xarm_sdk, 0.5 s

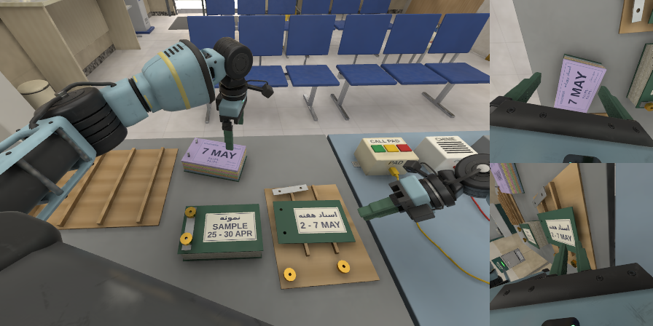R 501 -182 66, -23 69 -68, 23 -64 -73, 16. L 625 194 123, 0 1 -100, -100 -9 0, 110. Base. Head 18 48. Camera 190 24 506, 64 21 -74, 31 -95 0
right.set_servo_cartesian([500.6, -181.9, 65.9, -133.0, -0.8, 19.0])
right.set_gripper_position(124)
left.set_servo_cartesian([624.9, 194.2, 123.4, 179.9, 0.4, -84.9])
left.set_gripper_position(850)
base.move(0.0, 0.0, 0.0)
head.move(17.8, 48.0)

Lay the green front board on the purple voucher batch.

right.set_servo_cartesian([500.6, -179.3, 54.5, -131.7, -0.1, 18.7])
left.set_servo_cartesian([624.9, 194.5, 123.5, 179.9, 0.4, -84.9])
base.move(0.0, 0.1, 0.0)
